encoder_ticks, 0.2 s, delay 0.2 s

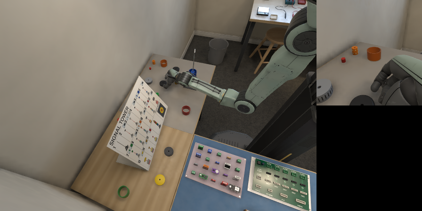R joints 14 3 92 -28 -52 88, 639 -195 23, 58 9 -81, 15 -99 0, 36, tips 20 18 136, 20 94 138, 8 53 90, -13 49 80. Torso joints 678. Base. Camera 327 593 960, 26 -51 -82, -94 -32 -9
2208,2084,3092,1731,1452,3052,36,20,18,136,20,94,138,8,53,90,-13,49,80,678,0,0,2048

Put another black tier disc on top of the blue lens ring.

2200,2106,3038,1713,1476,3080,36,20,18,136,20,94,138,8,53,90,-13,49,80,678,0,0,2048
